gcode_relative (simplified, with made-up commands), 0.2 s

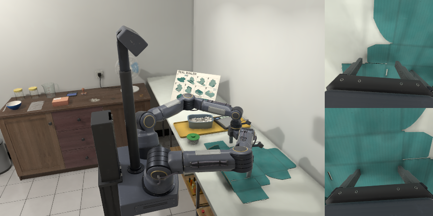R 564 -56 15, 1 0 -100, -1 -100 0, 110. L 614 133 37, 1 -6 -100, -3 -100 5, 97. Base. Camera -96 -1046 935, 19 88 -43, 97 -23 -4

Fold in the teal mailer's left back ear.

T1 G91 G1 X0.0 Y0.0 Z0.0 A0.0 B0.0 C0.0 S110.0
T2 G91 G1 X3.0 Y-2.7 Z-18.5 A0.5 B0.4 C0.3 S96.5
